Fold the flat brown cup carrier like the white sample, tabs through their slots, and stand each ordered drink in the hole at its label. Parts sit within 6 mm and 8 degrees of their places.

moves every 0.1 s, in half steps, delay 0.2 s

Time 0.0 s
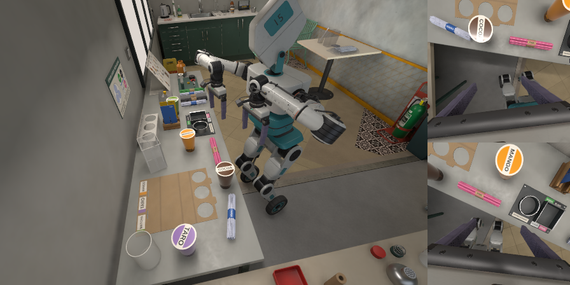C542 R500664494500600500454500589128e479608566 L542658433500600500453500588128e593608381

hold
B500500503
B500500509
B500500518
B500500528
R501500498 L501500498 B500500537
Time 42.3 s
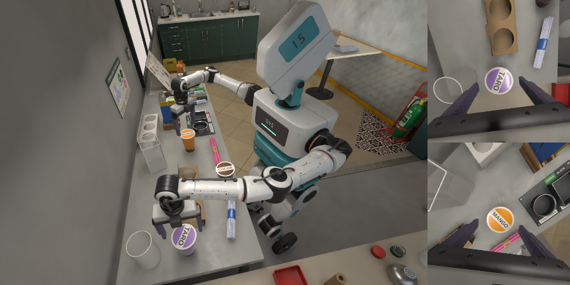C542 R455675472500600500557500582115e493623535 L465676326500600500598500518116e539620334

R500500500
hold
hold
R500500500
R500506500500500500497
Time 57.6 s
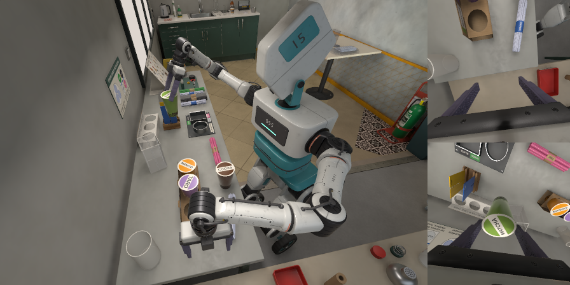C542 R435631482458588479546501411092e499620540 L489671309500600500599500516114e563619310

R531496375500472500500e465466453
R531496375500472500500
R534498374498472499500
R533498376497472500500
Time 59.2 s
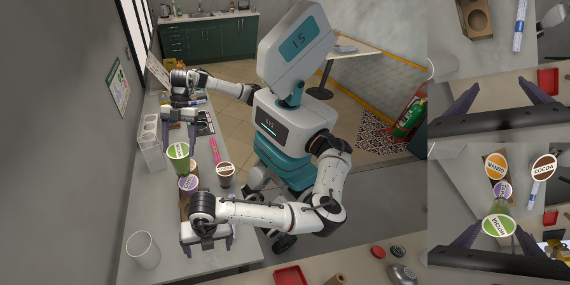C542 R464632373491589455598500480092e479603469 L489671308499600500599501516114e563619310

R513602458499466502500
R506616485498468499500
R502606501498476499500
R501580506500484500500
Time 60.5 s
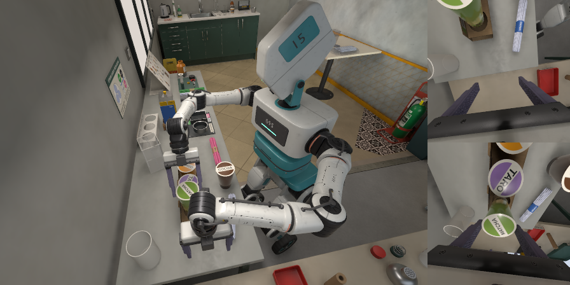C542 R468666359508588454599500516092e475623463 L489671308499600500599501516114e563619310

R502556501
R502560501
R500552500
R499536502
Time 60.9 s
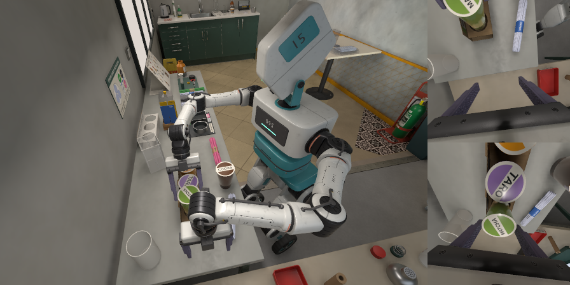C542 R468677359508588454599500516092e474629464 L489671308499600500599501516114e563619310

R500520503
R500508503
hold
hold
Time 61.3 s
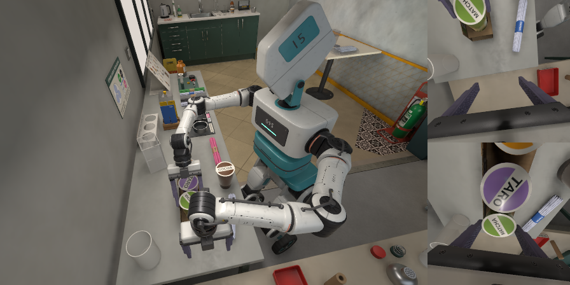C542 R469685359508588453599500516092e474632465 L489671308499600500599501516114e563619310

R500498500500500500500
hold
hold
hold
R500500500500500500522
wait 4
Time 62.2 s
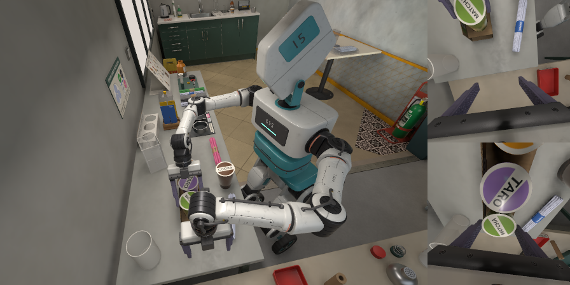C542 R469685359508588453599499516092e474632465 L489671308499600500599501516114e563619310

hold
R500490500
R500468500
R501442506
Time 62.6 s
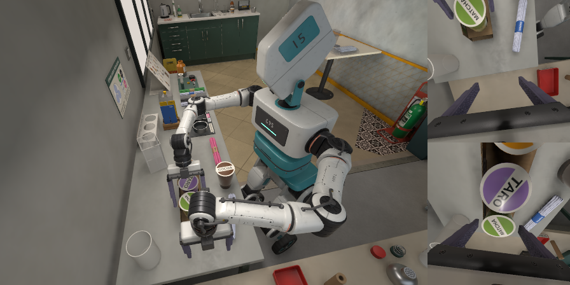C542 R469685359508588453599500516114e474632465 L489671309499600500599501516114e563619310

R503424517
R504418532
R509426553
R510438561
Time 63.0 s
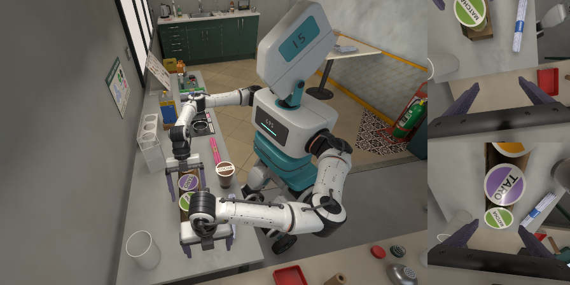C542 R469671362508588453599500516114e474625468 L489671308499600500599501516114e563619310

R509454556
R506470539
R503488517
R500498503
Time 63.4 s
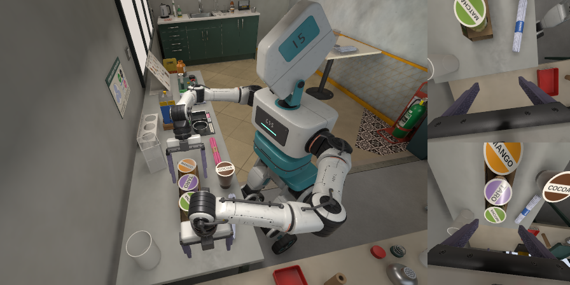C542 R471659374508588453599500516114e473621478 L489671309499600500599501516114e563619310

hold
R500500500502500501500
hold
hold
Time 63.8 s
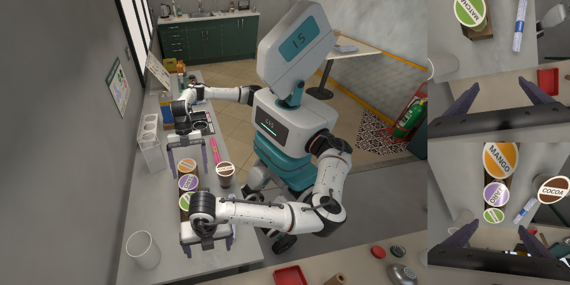C542 R471658375508588453599500516114e473620478 L489671308499600500599501516114e563619310

hold
hold
hold
hold
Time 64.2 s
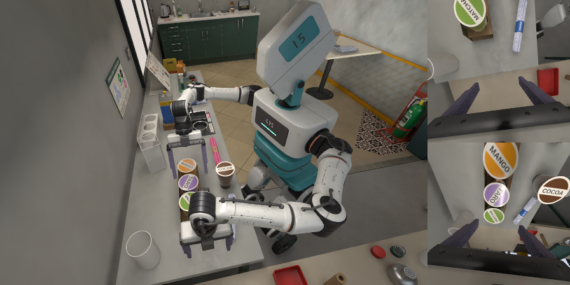C542 R471658375507588454599500516114e473620478 L489671309499600500599501516114e563619310

hold
hold
hold
hold
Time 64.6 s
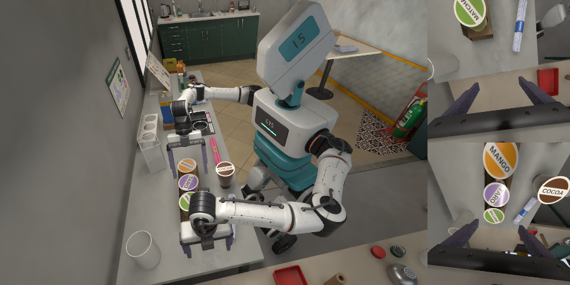C542 R471658375507588454599500516114e473620478 L489671309499600500599501516114e563619310

done
